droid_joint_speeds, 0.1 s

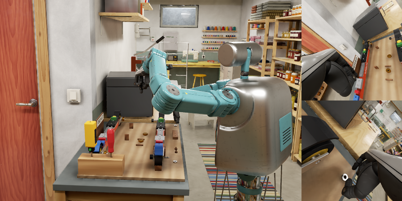R joints 91 29 -96 87 49 -90 107, 591 -202 918, 0 0 -100, 72 -70 0, 17, tips 16 24 107, 17 70 107, 6 44 74. L joints 131 77 -88 119 91 -76 31, 456 312 1216, 17 -4 -98, -95 25 -18, 0, tips 21 -44 81, 17 -47 124, 7 -44 74. Torso joints 302. Base. Camera -526 1469 1495, 61 -76 -21, -78 -63 1

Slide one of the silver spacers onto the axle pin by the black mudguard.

[-0.10, -0.02, -0.03, -0.03, -0.08, 0.05, 0.05, 0.82, 0.000, 0.000, 0.000, 0.000, 0.000, 0.000, 0.000, 0.000, 0.000, 0.00, 0.00, 0.00, 0.00, 0.00, 0.00, 0.00, 1.00, 0.000, 0.000, 0.000, 0.000, 0.000, 0.000, 0.000, 0.000, 0.000, 0.000, 0.000, 0.000, 0.00]
